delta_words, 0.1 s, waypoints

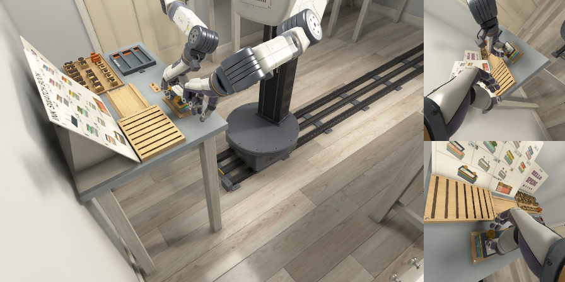R -157 593 792, 0 100 0, -100 0 5, 30, tips 15 24 124, 24 69 126, 6 70 125, -10 39 65, -21 38 58. L -63 489 570, -31 95 -8, 53 11 -84, 13, tips 15 -33 125, 24 -60 125, 7 -61 126, -10 -40 66, -21 -39 60. Base. Camera 1467, -5 72 69, 100 6 0

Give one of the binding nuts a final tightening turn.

R down 3 away 1 ccw 28 open 1t500501500i500500500m500499500r500500500l500501501 L right 0 open 1t500500500r500500500l500500500 B500500500
